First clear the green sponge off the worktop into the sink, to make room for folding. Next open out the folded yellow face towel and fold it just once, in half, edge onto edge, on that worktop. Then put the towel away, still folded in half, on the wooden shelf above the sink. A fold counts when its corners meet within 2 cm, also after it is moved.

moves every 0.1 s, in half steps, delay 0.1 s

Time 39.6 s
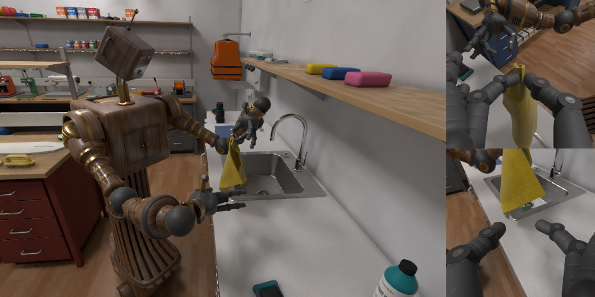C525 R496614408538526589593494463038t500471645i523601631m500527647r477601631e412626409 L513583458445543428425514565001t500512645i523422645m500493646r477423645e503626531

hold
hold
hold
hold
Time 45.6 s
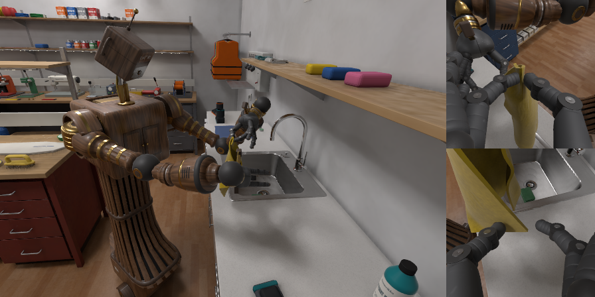C525 R519615433520559578598488484038t500471645i523601631m500527647r477601631e432599425 L513583458445543428425514565001t500512645i523422645m500493646r477423645e503626531

R497504528496492506500
R497502518
hold
hold
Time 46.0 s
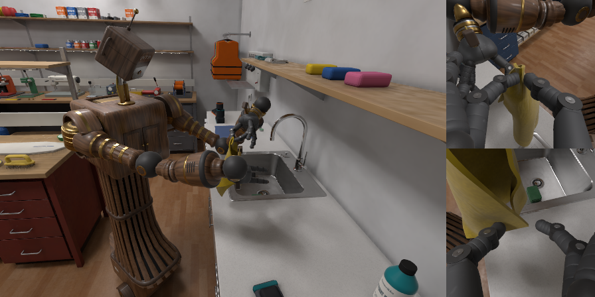C525 R519616437516561577599490488038t500471645i523601631m500527647r477601631e434598427 L513583458445543428426514565001t500512645i523422645m500493646r477423645e503626531

hold
hold
hold
hold
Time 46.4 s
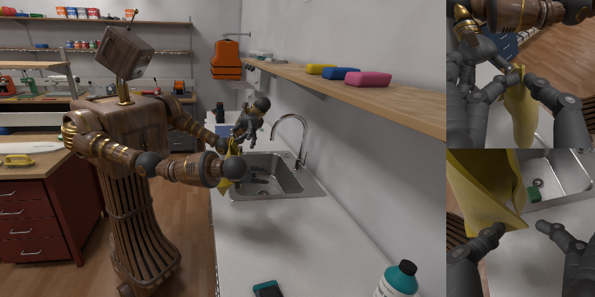C525 R519616437516561577599490488038t500471645i523601631m500527647r477601631e433598427 L513583458445543428426514565001t500512645i523422645m500493646r477423645e503626531

hold
hold
hold
hold
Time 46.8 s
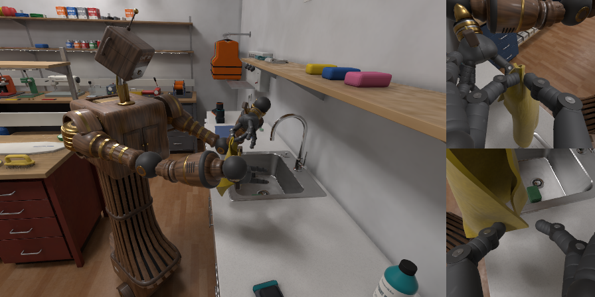C525 R519616437516561577599490488038t500471645i523601631m500527647r477601631e433598427 L513583458445543428425514565001t500512645i523422645m500493646r477423645e503626531

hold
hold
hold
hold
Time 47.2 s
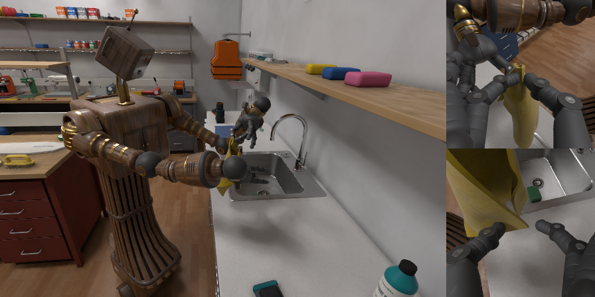C525 R519616437516561577599490488038t500471645i523601631m500527647r477601631e433598427 L513583458445543428425514565001t500512645i523422645m500493646r477423645e503626531

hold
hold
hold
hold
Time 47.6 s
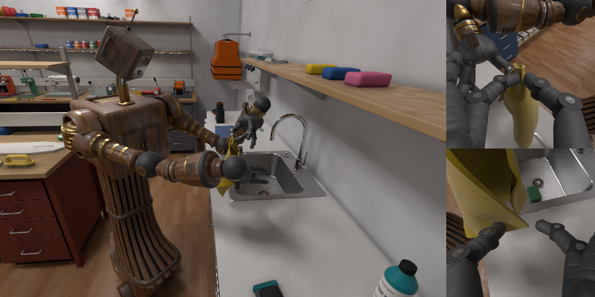C525 R519616437516561577599490488038t500471645i523601631m500527647r477601631e433598427 L513583458445543428425514565001t500512645i523422645m500493646r477423645e503626531

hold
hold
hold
R500498494t500494500m500506500
R501498489t500489500m500511500
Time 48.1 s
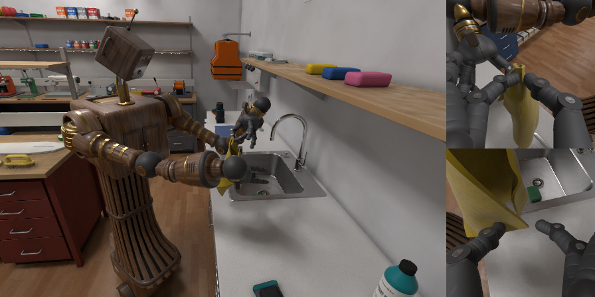C525 R519616437516561577599490488038t500471645i523601631m500527647r477601631e433598427 L513583458445543428425514565001t500512645i523422645m500493646r477423645e503626531

R499500485504498501500
R499500484509498501500
R495498485511498501500
R492500490510500499500e496460489 Le500500500
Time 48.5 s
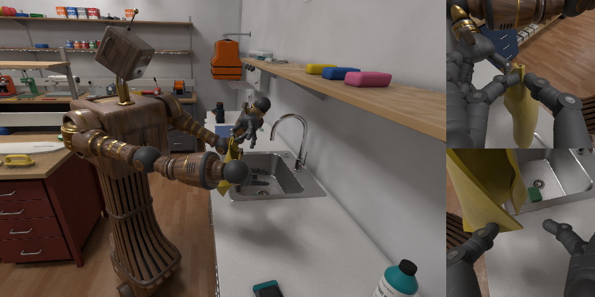C525 R519616434514558580599491489058t500462645i523601631m500537647r477601631e433586423 L513583458445543428425514565001t500512645i523422645m500493646r477423645e503626531

R489502499513498500500e496498493
R489502506515498501500e496530495 Le502498499
R490502508511498501500
R488502508
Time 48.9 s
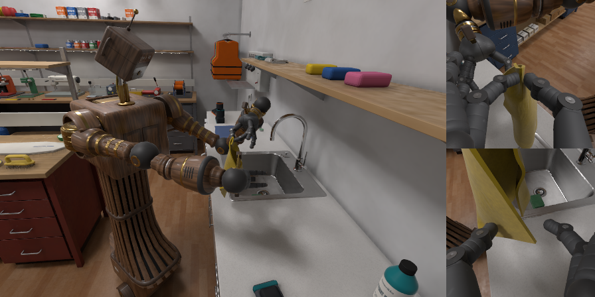C525 R517616434514550585599492489059t500461645i523601631m500538647r477601631e432588422 L513583458445543428425514565001t500512645i523422645m500493646r477423645e503626531

R487502511
R491500509
hold
hold
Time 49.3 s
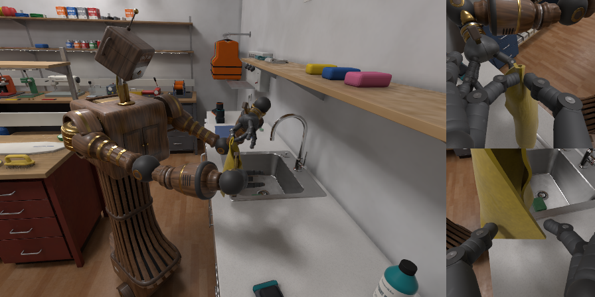C525 R515617435513549586599492489059t500461645i523601631m500538647r477601631e431601423 L513583458445543428426514565001t500512645i523422645m500493646r477423645e503626531

hold
hold
Rt500502500i500502498m500498500r500502498
Rt500505500m500495500
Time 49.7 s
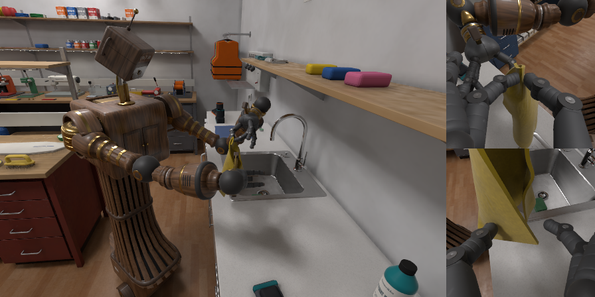C525 R515617435513549586599492489059t500461645i523601631m500538647r477601631e432601423 L513583458445543428425514565001t500512645i523422645m500493646r477423645e503626531

hold
Rt500505500m500495500
Rt500505500m500495500
Rt500505500m500495500
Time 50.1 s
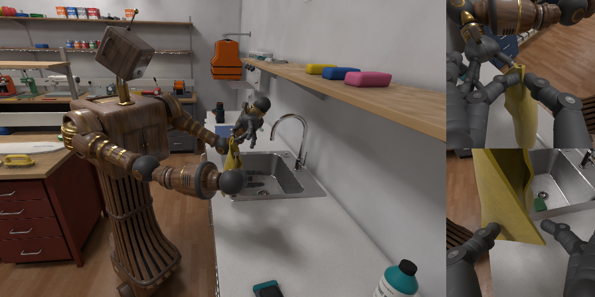C525 R515617435513549586599492489049t500465645i523600631m500532647r477600631e432601423 L513583458445543428425514565001t500512645i523422645m500493646r477423645e503626531

Rt500505500m500495500
Rt500505500m500494500
Rt500506500m500495500
Rt500506500m500495500
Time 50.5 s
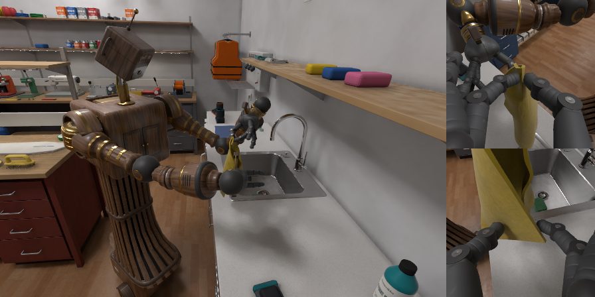C525 R515617435513549586599492489039t500470645i523600631m500527647r477600631e432601423 L513583458445543428425514565001t500512645i523422645m500493646r477423645e503626531

Rt500506500m500494500
Rt500506500m500494500
Rt500506500m500494500
Rt500506500m500494500
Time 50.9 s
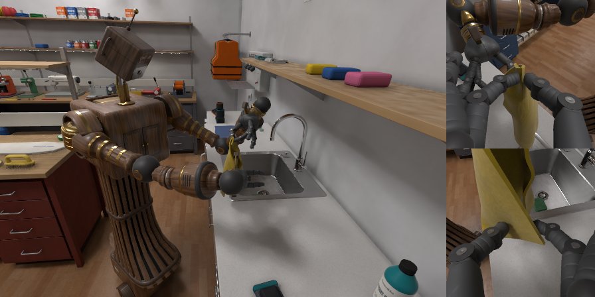C525 R515617435513549586599492489026t500477645i523600631m500520647r477600631e432601423 L513583458445543428425514565001t500512645i523422645m500493646r477423645e503626531

Rt500506500m500494500
Rt500506500m500494500
Rt500506500m500494500
Rt500506500m500494500
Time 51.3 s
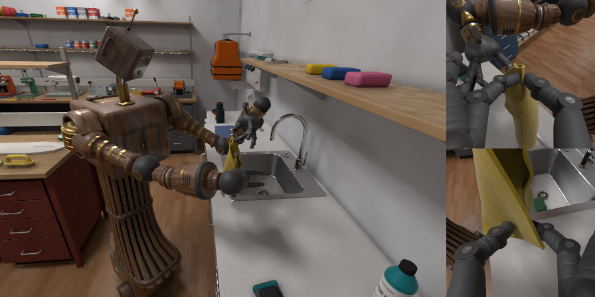C525 R515617435513549586599492489011t500484645i523600631m500513647r477600631e432601423 L513583458445543428425514565001t500512645i523422645m500493646r477423645e503626531

Rt500506500m500494500
Rt500506500m500494500
Rt500506499m500494499
Rt500507499m500492499
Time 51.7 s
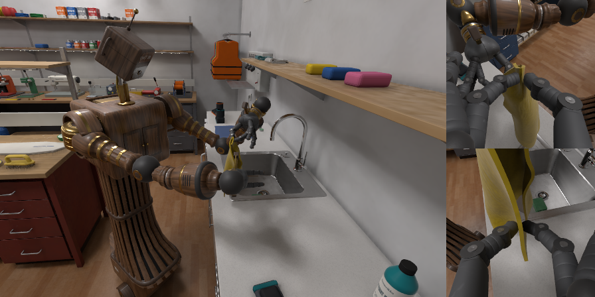C525 R515617435513549586599492489002t500488646i523600631m500508648r477600631e432601423 L513583458445543428425514565001t500512645i523422645m500493646r477423645e503626531

Rt500506498i500502498m500492497r500502498
Rt500511495i500499500m500484493r500499500
Rt500517492i500496503m500477488r500496503
Rt500517492i500494505m500476487r500494504
